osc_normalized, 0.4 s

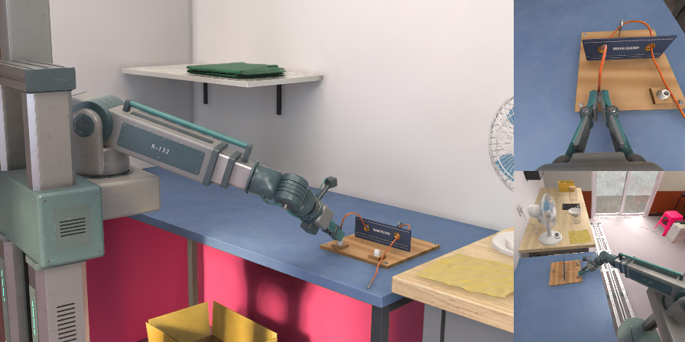R 556 -321 49, 76 12 -64, 16 -99 0, 5. Base. Camera -646 -1676 622, 56 80 -22, 82 -57 0

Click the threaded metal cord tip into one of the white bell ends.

[0.000, 0.004, 0.039, 0.000, 0.000, 0.000, 1.00, 0.000, 0.000, 0.000]
